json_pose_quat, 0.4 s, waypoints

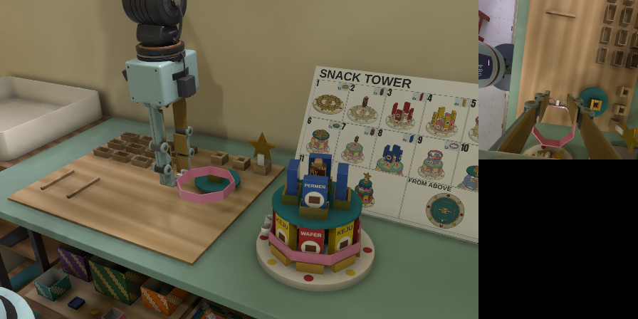R 521 -37 107, 1 0 -100, 100 2 1, 47. Camera -140 -580 551, 77 45 -45, 49 -87 -4
{"arm": {"position": [0.521, -0.037, 0.107], "rotation": [0.004, 0.702, 0.712, 0.004], "gripper": 0.047}}

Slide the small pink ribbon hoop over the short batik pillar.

{"arm": {"position": [0.519, -0.070, 0.199], "rotation": [0.000, 0.687, 0.727, 0.003], "gripper": 0.045}}
